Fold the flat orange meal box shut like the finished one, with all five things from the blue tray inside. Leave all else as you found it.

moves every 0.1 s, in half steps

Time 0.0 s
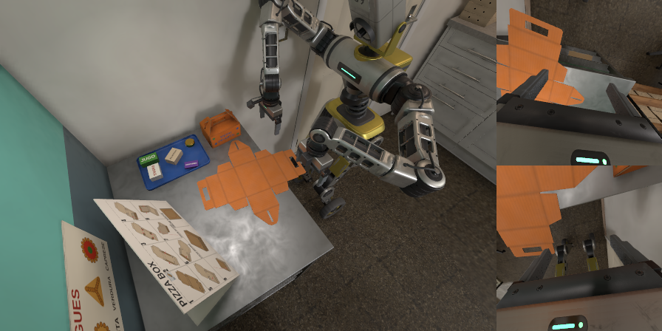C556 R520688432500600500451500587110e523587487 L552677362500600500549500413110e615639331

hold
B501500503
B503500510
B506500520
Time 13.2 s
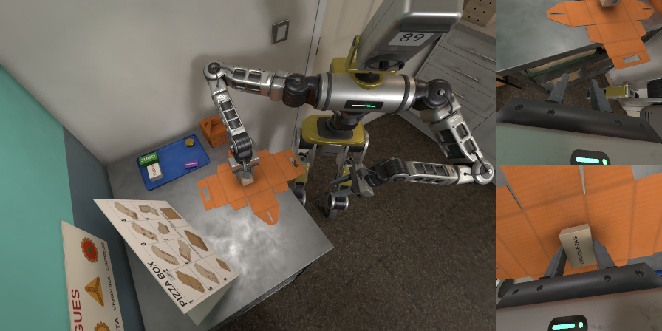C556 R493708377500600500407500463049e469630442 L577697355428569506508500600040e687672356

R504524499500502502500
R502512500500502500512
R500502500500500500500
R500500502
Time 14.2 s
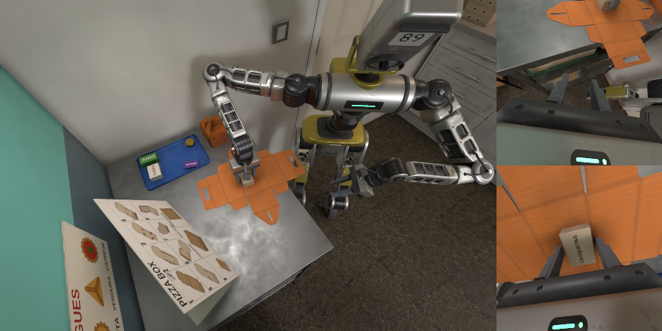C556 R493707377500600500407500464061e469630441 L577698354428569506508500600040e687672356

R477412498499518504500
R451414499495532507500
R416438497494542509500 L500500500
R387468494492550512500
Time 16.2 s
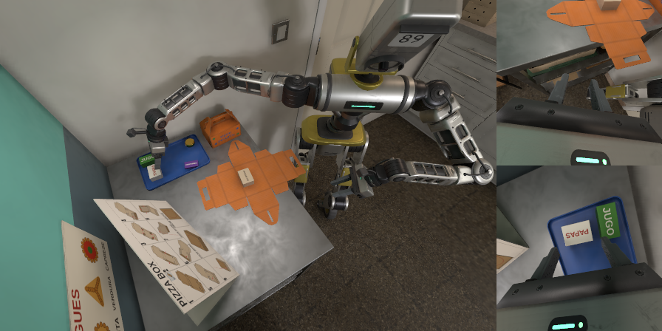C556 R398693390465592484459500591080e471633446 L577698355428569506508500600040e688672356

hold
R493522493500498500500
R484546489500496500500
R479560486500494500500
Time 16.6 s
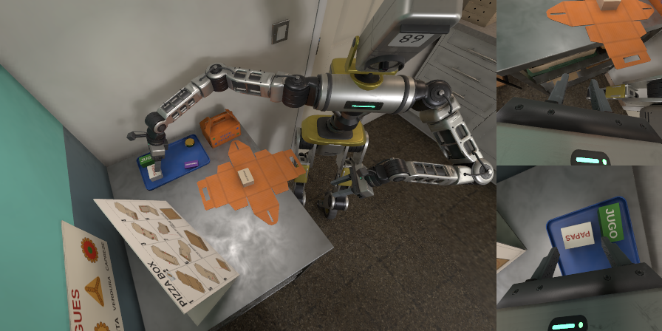C556 R396698389465592484457500590080e469634443 L577698355428569506508500600040e688672356

R477558488
R482546491
R489532494500500500495
R493516497
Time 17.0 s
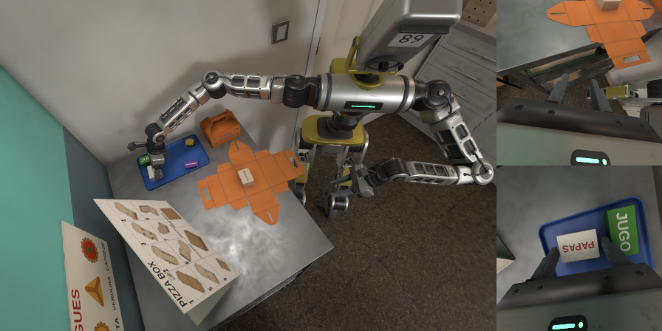C556 R392709387466592483456500590076e467635435 L577698355428569506508500600040e688672356

R498504498500500500495
hold
R500500500500500500495
hold
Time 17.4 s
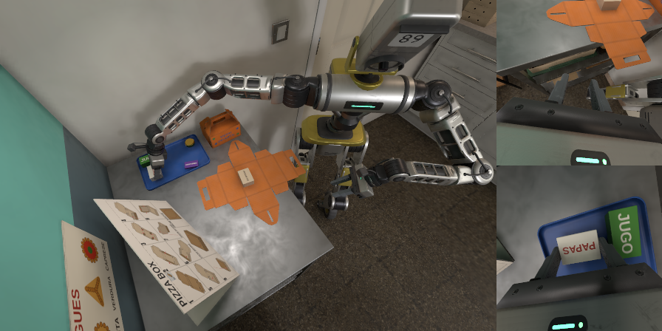C556 R392710386466592483456500590070e467635434 L577698355428569506508500600040e688672356

hold
R500500500500500500495
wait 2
R500468500
R506436501502496500500
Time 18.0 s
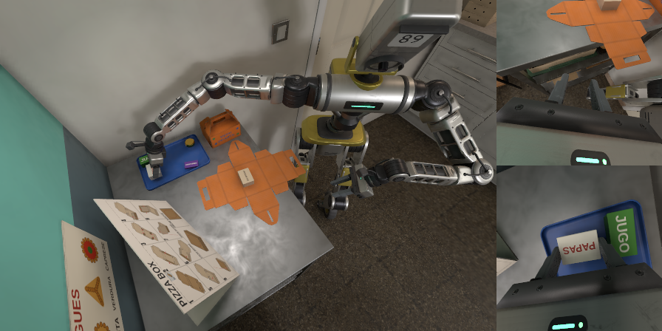C556 R392705386466592483455500589069e467635435 L577698354428569506508500600040e688672356

R535426500510476498500
R565432498520454496500e513498548
R587456498526442495500e515500546
R601482496525436493500
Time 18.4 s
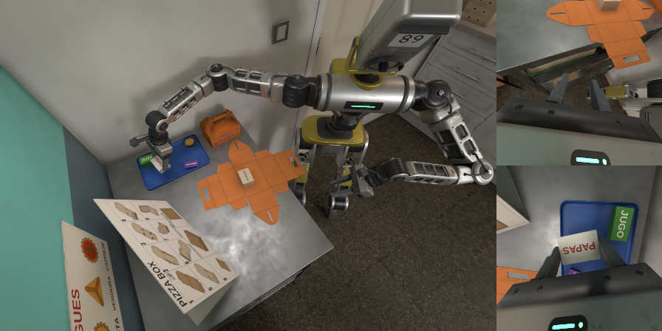C556 R407692386474595486427490568069e470634445 L577697355428569506508500600040e687672356

R601496496525432491500
R595502497524430489500
R591504497520430488500
R589504496518430489500
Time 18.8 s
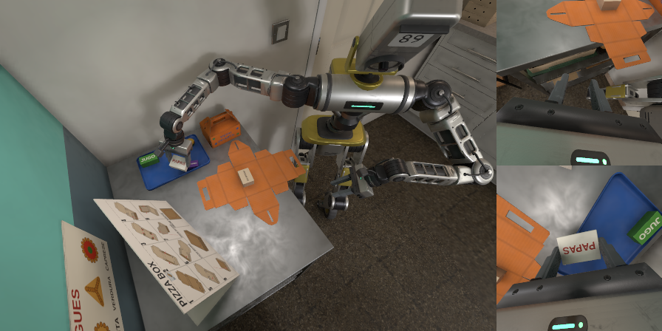C556 R427692385486599492403488519069e472632451 L577698355428569506508500600040e687672356

R585502497516428487500e504502509
R583502497514428485500e503504506
R581502497512430486500e503498506
R579500500509430484500e500500500
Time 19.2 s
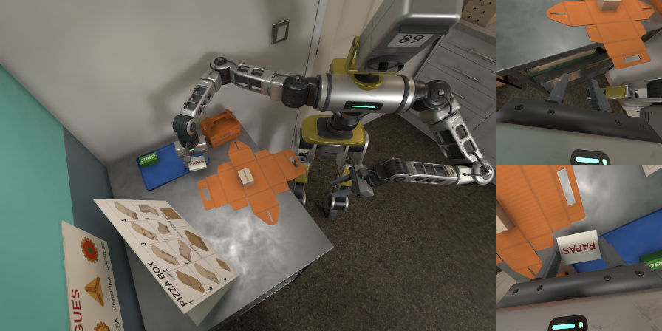C556 R446693385499600498407498464069e473632452 L577698355428569506508500600040e687672356

R579500498507430482500
R579500498505430483500
R581500497501430482500
R581500497498432480500
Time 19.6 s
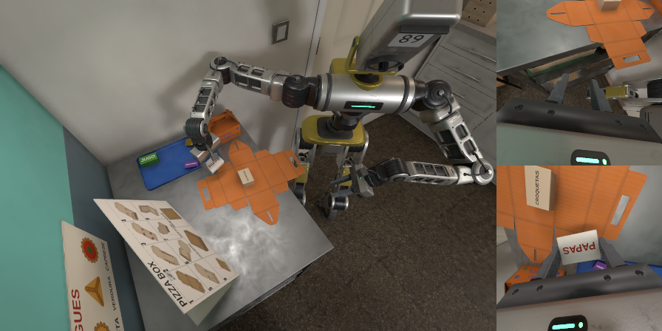C556 R464693384512599503439510421069e473632452 L577698355428569506508500600040e687672356

R583500499498432480500
R587500496496430478500e494508491
R591500496492432477500e494514491
R595502497490432477500
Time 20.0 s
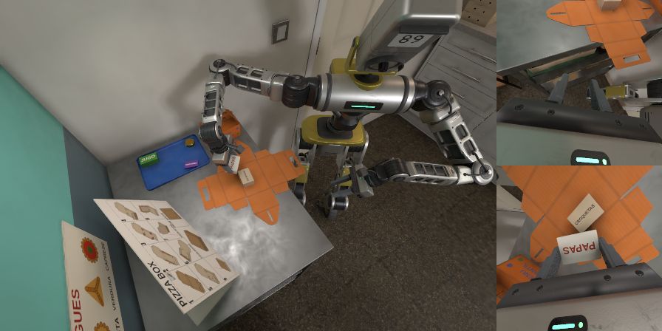C556 R483693383525597509489512401069e472633451 L577698355428569506508500600040e687672356

R603508497489434476500
R607516497489438476500
R587528496489454482500
R558538497492470487500
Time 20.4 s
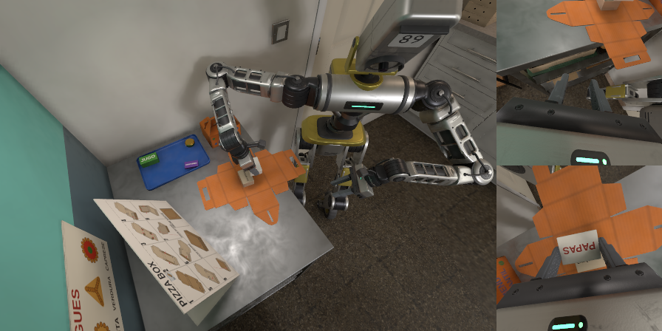C556 R504698383534593514531502405069e470633445 L577698355428569506508500600040e687672356

R530530499497484492500
R512514500
R504504499498500500500
R500500500
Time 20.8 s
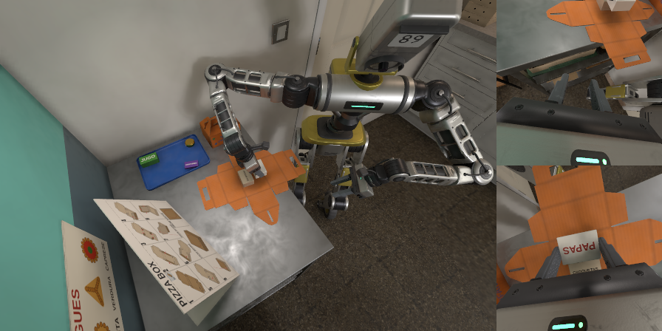C556 R507701382536592514536500407069e469633443 L577698355428569506508500600040e687672356

hold
hold
R496520501
R494538501
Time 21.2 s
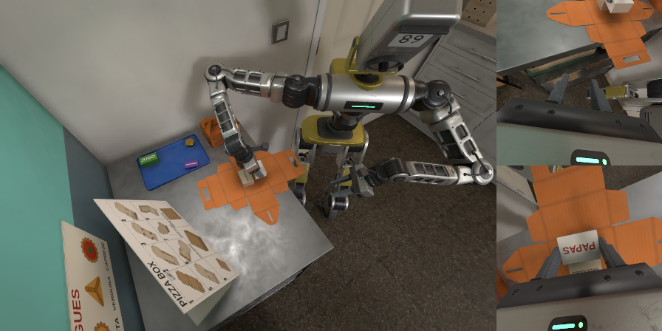C556 R506704383536592514536500407069e469633442 L577698355428569506508500600040e687672356

R494540499
R493534497
R493522497500500500500
R498510498500500500512
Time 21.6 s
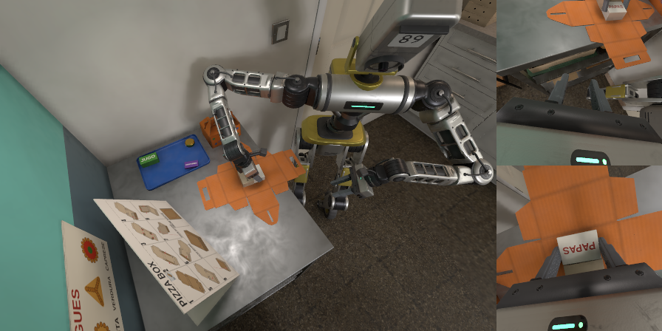C556 R505710382536592514536500407071e468633440 L577698355428569506508500600040e687672356

R500502500
hold
hold
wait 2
R500462500500502500500
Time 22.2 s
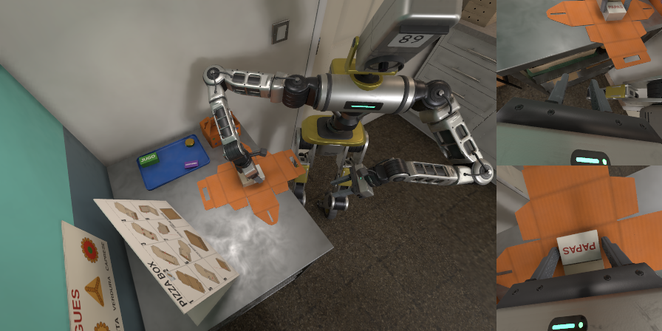C556 R505709382536592514536500407081e468633440 L577698355428569506508500600040e687672356

R494426499502508502495e507504529
R468416494506526511500e509508529
R436422485510546521500
R407448479513560524495
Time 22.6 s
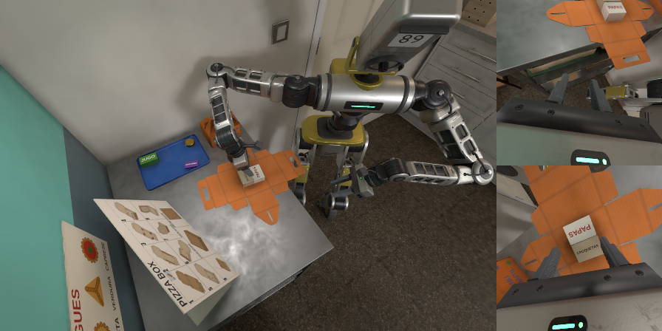C556 R495692380529595510511507401070e470634445 L577697355428569506508500600040e687672356

R390476476513568526500
R388492476509570525495
R392500477507570525500
R398502478504570524495e494502489
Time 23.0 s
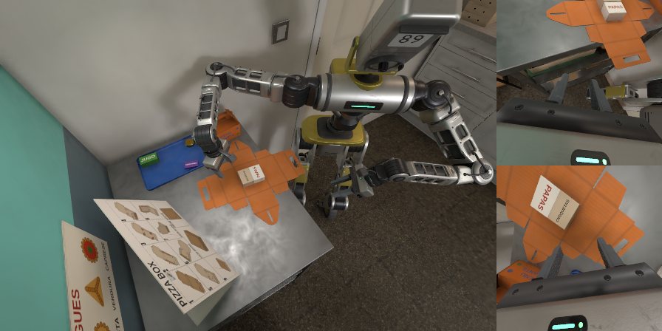C556 R471690375515599505457511410060e470633444 L577698355428569506508500600040e687672356

R402502477500572524500e494506489
R405500481496572523495
R408500486496572521500
R409500492493572520497
